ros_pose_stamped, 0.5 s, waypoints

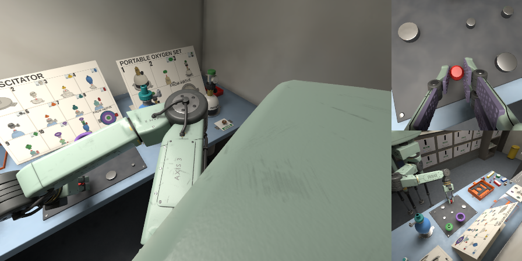R 672 -80 29, 45 -36 -82, -63 -78 0, 21. Base. Camera 204 -69 515, 43 -61 -67, -82 -57 0
pose: {position: {x: 0.6719, y: -0.0801, z: 0.0291}, orientation: {x: 0.899, y: -0.318, z: 0.285, w: 0.098}}
gripper: {position: 0.0208}
base: {forward: 0.0000, left: 0.0000, turn_left: 0.000}

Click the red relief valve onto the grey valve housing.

pose: {position: {x: 0.6696, y: -0.0879, z: 0.0775}, orientation: {x: 0.894, y: -0.331, z: 0.283, w: 0.101}}
gripper: {position: 0.0121}
